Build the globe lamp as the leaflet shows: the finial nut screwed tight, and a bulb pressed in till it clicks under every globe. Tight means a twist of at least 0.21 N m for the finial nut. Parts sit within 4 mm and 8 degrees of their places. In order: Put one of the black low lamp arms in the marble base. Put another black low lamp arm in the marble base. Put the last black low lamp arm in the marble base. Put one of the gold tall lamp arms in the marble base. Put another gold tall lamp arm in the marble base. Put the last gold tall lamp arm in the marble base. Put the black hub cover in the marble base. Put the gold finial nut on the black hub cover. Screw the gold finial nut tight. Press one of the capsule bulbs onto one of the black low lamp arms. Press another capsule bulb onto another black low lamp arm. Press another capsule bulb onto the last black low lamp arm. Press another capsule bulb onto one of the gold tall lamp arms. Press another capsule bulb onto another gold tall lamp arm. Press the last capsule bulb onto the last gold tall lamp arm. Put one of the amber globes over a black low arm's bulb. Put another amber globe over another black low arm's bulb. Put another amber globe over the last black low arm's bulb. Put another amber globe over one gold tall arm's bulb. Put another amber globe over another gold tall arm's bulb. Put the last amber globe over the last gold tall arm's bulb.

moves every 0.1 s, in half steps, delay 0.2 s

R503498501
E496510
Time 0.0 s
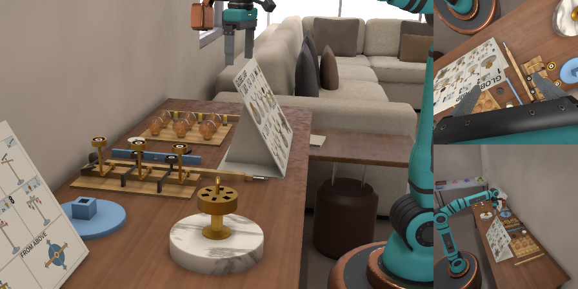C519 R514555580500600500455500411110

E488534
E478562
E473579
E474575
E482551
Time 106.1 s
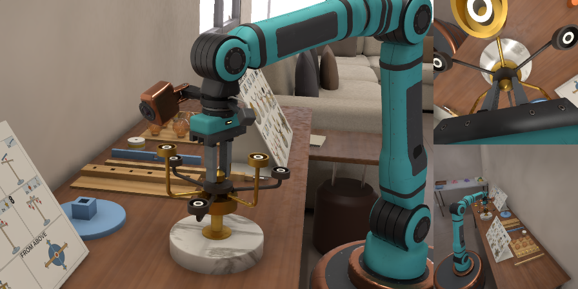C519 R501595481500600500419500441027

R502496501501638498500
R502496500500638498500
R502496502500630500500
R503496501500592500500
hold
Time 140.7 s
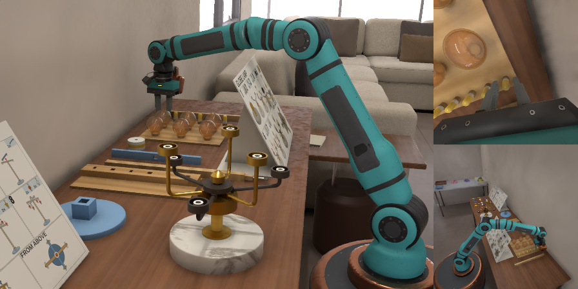C519 R452627705500600500408500540025

hold
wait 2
R501474497
R500448496
R503412486
R507390471
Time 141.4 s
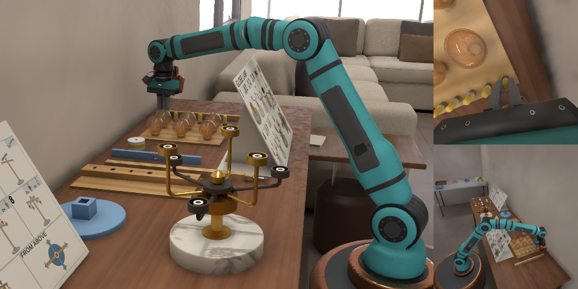C519 R452624704500600500408500540013

R509382446
R513386425
R515398404
R518410392
R520424380
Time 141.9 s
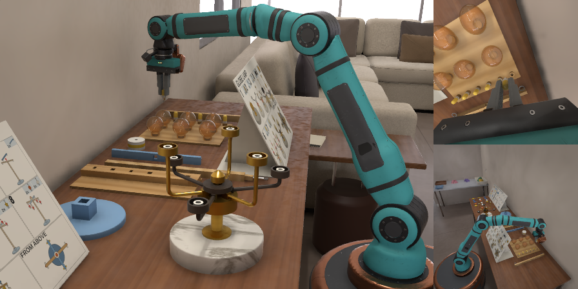C519 R454603695500600500408500540013

R521434373
R521444369
R521450367
R522458364
R523464363
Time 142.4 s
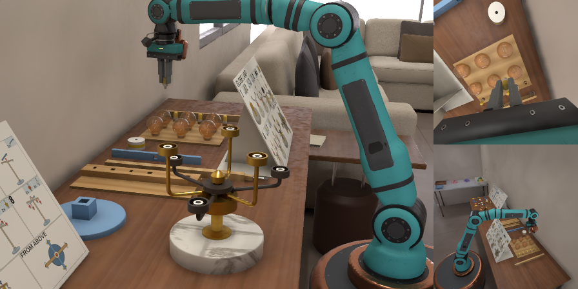C519 R458587666500600500408500540013

R523468363
R525472363
R524474361500498500500
R525478361
R523478362
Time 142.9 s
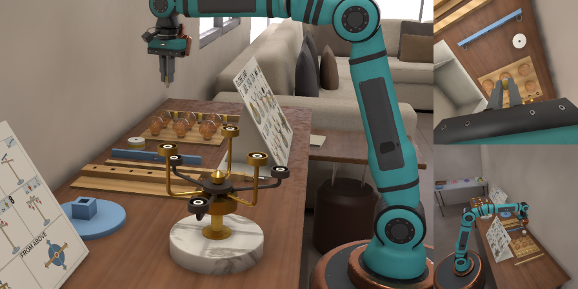C519 R463581637500600501408500540013

R524480362
R524480362497500499500
R524480362
R524478362
R524480362
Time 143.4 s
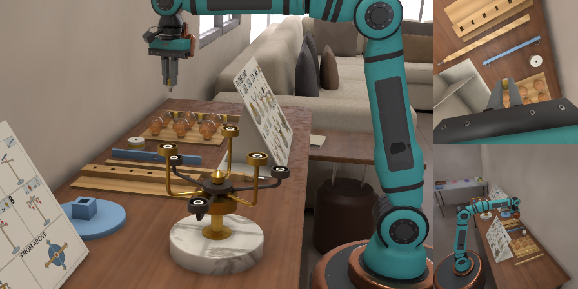C519 R467577607500600501408500539013

R524480362498498501500
R524480362
R524480362
R524480360
R524478360
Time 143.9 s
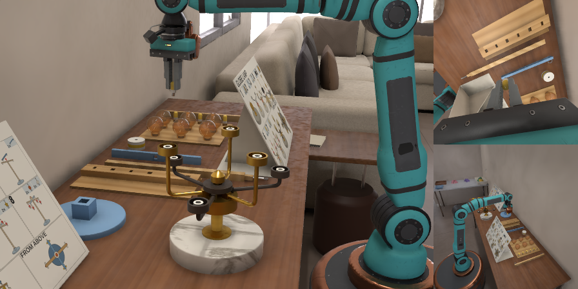C519 R472573577500600501408500538013

R524478360
R523478363
R523480363
R525480362497498499500
R524480360
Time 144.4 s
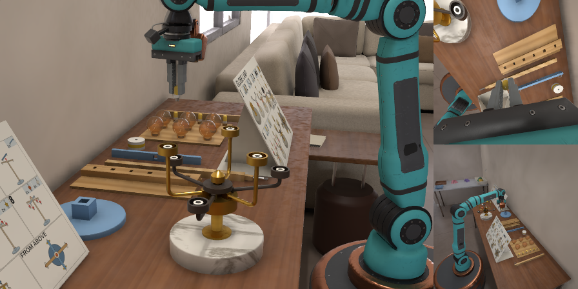C519 R477569547500600501408500538013

R524480360
R523482361
R523482361
R523484361
R523486359
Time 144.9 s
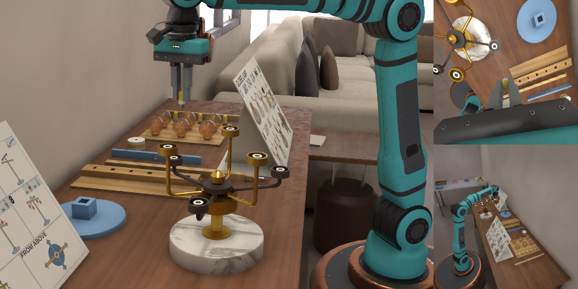C519 R481566517500600500407500538013

R522490359
R523492359
R523498359499498498500
R523506359
R524514361
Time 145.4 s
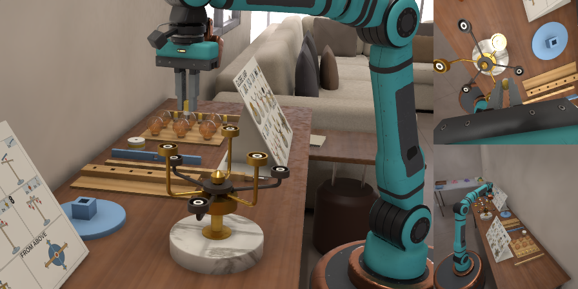C519 R486564487500600500407500537013

R525524363
R523536368
R522560382
R518578400
R514582432
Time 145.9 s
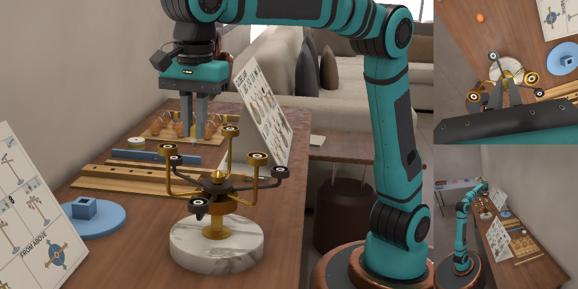C519 R490571459501600501407501537013

R509572462
R505546485
hold
hold
hold
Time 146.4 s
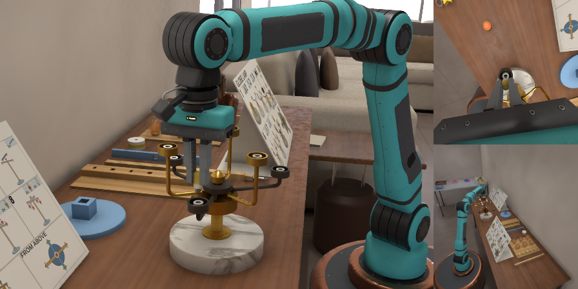C519 R492584449501600500407501537013

hold
hold
hold
R503496503
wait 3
R503498501
hold
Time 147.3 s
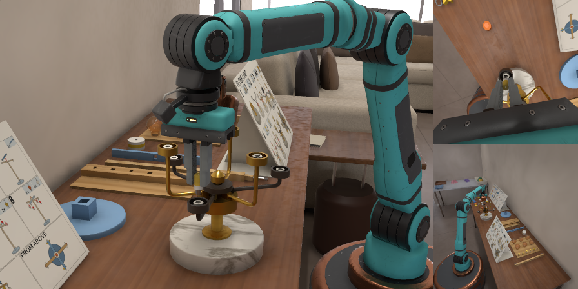C519 R492585450501600500407501537013

hold
R503508501
R503518501499498503500
R503522501
R503516501
R503512501500500500500
R503510501
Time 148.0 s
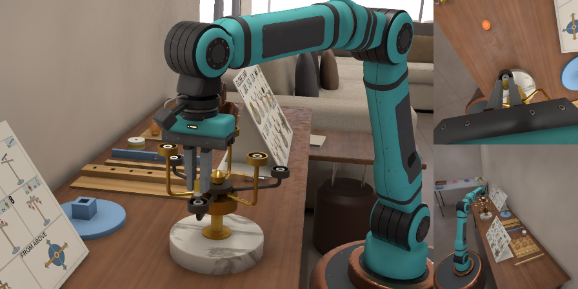C519 R492588450500600500407500536013

hold
hold
hold
R503502501
R503508501
R503512501
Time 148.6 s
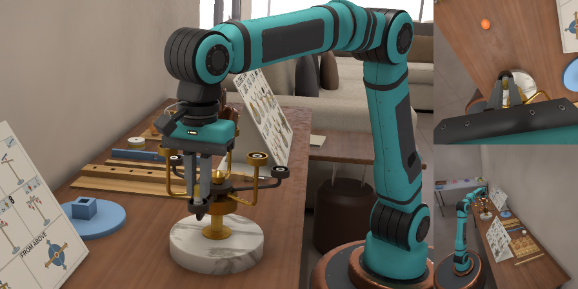C519 R492590450501600500407501536013

R503514501
R503516501
R503520501
R503520501
hold
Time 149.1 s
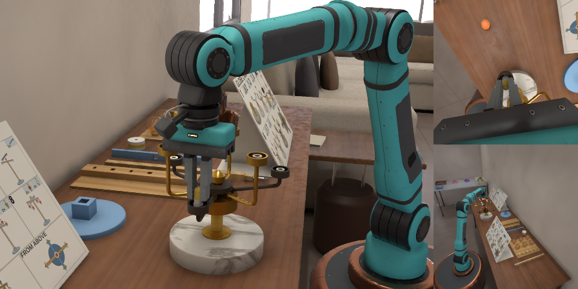C519 R492591449500600499407500536013

R501510504
R501502504
R501492504
R503486503
R503486503
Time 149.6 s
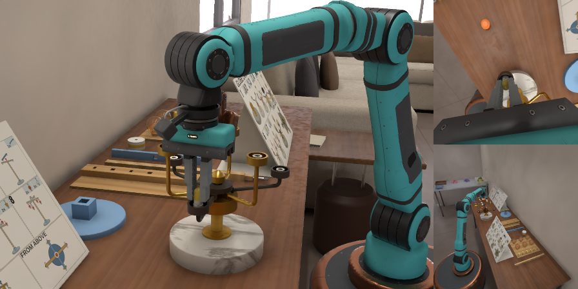C519 R492591449501600500407501536013

hold
hold
hold
R503492501500500500513
hold
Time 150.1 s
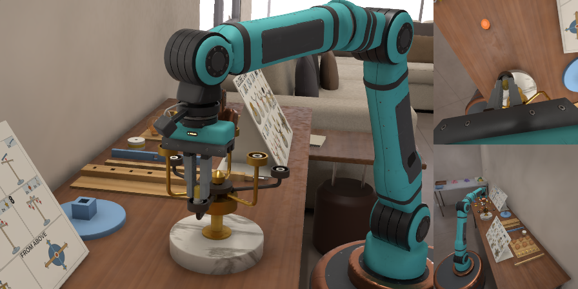C519 R492590450501600499407501536013

hold
R502498499
hold
hold
hold
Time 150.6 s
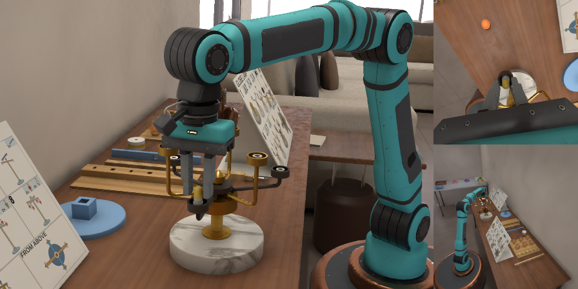C519 R492590450501600499407501536026

R503476501
R501452504
R501424514
R500412532
R496414566
R493426597
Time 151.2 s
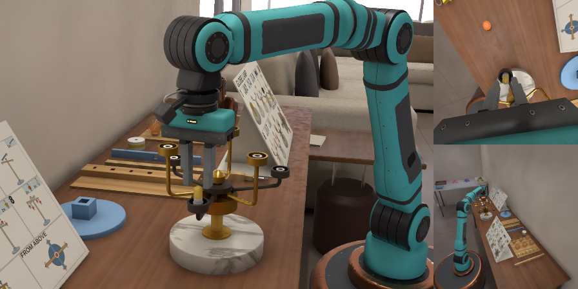C519 R492582451501600499407501536026

R489446622
R489466633
R486482636
R487492638503500501503
R488500640
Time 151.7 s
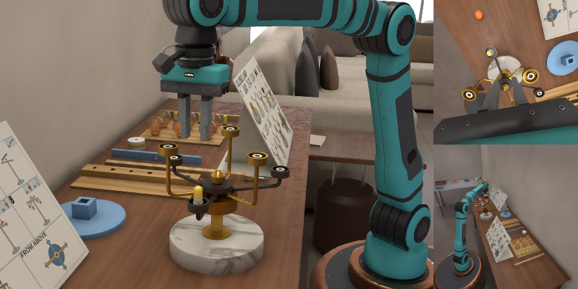C519 R489569473501600499407501536026

R488506640
R488510640
R488514640500498500500
R487516638
R487518640
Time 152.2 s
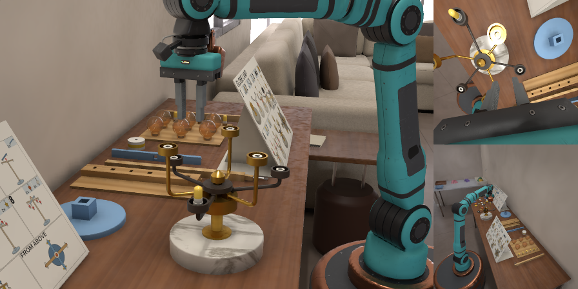C519 R486571503501600499407501536029

R488520639503500501500
R488522639
R486522638
R486522638
R486522638
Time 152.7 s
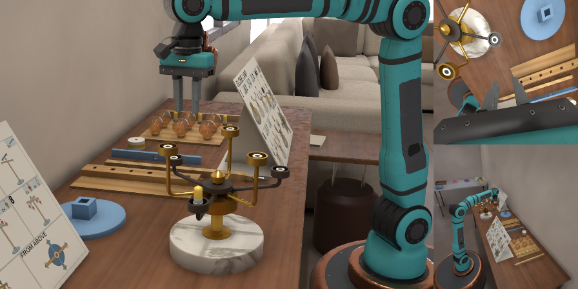C519 R483575532501600499406501535029

R488524637
R488522639501498502500
R488524639
R486522640
R485524640
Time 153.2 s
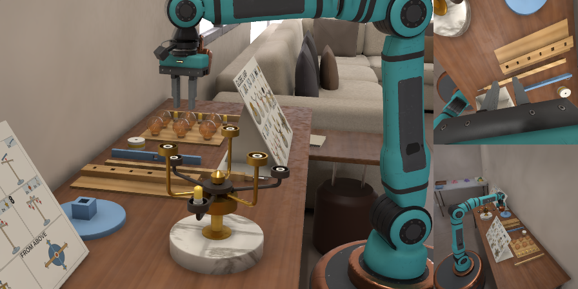C519 R479581562500600499406501535029

R487524639
R487522639
R487522639
R485522640
R485524640
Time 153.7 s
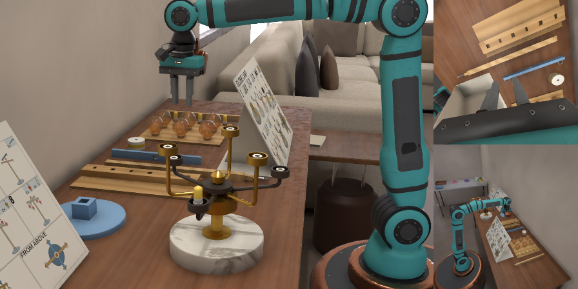C519 R476586591500600499406501534029

R484524638
R486524637
R486522637503498501500
R487524639
R485524640
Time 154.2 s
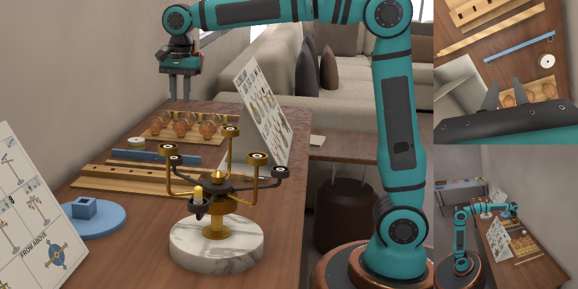C519 R473592620500600499406500534029

R486524639502500499500
R486526639
R485528637
R485528637
R485530637
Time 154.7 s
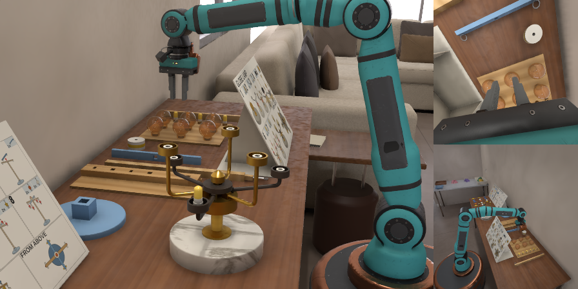C519 R470598650500600499406501534029

R485530637
R484534635
R484536635
R486540633503498501500
R487546624
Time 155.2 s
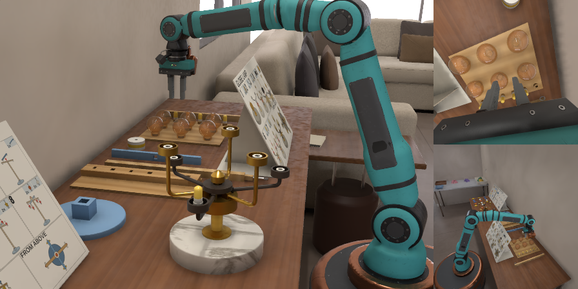C519 R466604679500600499406501533029

R490548599
R494546568
R498530537
hold
hold
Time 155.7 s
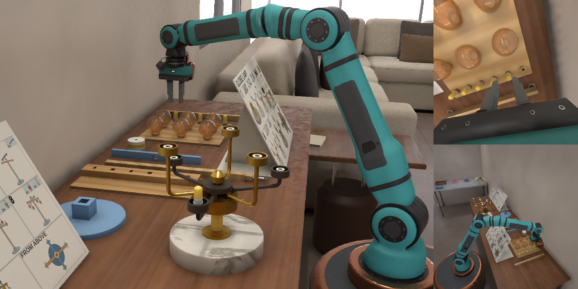C519 R464615702500600500405500533029

R499498498500500500500
hold
hold
R501516497
R501532497
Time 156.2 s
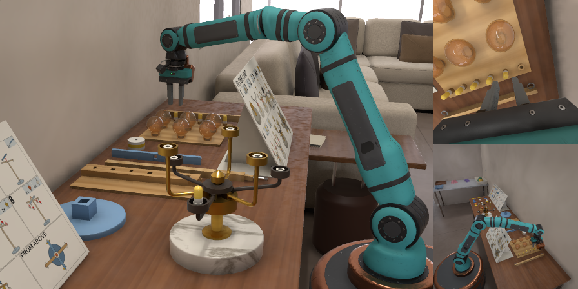C519 R464616703500600500405500533029

R501546497
R499546498
R501540497
R501532497
R501518497
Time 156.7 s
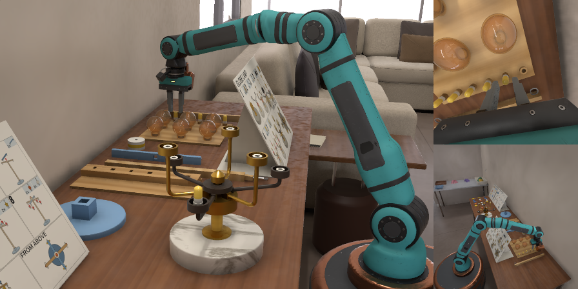C519 R463624703500600500405500533029

hold
hold
R502496499500500500471
hold
hold
